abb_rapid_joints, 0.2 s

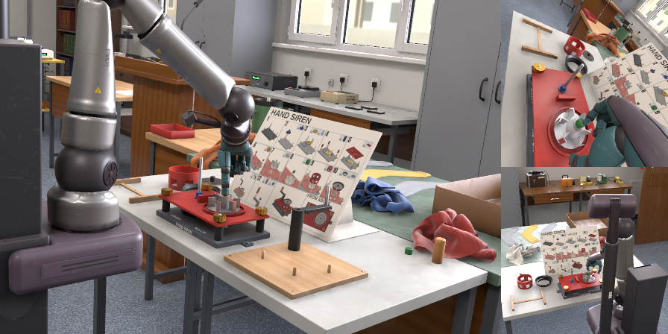R joints -32 8 -47 124 57 49 -104, 419 31 114, 1 0 -100, 63 77 1, 31, tips 15 15 124, 15 79 125, 7 44 74, -10 40 64, -22 39 58. Torso joints 590. Base. Camera -405 -1067 489, 61 75 -23, 78 -61 8
MoveAbsJ [-31.7,7.9,-47.3,123.8,56.9,49.0,-103.7], vmax, fine, tool0;
g_MoveTo 31.3;
Set_thumb [14.8,15.1,124.2];
Set_index [15.0,78.8,125.5];
Set_middle [6.5,43.9,73.7];
Set_ring [-9.9,40.1,64.1];
Set_little [-21.5,39.2,57.8];
Set_torso [590.1];
Set_base [0.0,0.0,0.0];

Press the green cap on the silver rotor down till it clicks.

MoveAbsJ [-31.1,9.0,-47.1,124.1,58.0,49.0,-105.1], vmax, fine, tool0;
g_MoveTo 31.4;
Set_thumb [14.9,14.7,124.1];
Set_index [15.1,78.7,125.5];
Set_middle [6.6,43.9,73.8];
Set_ring [-9.9,40.1,65.6];
Set_little [-20.7,39.2,59.0];
Set_base [0.0,0.1,0.0];
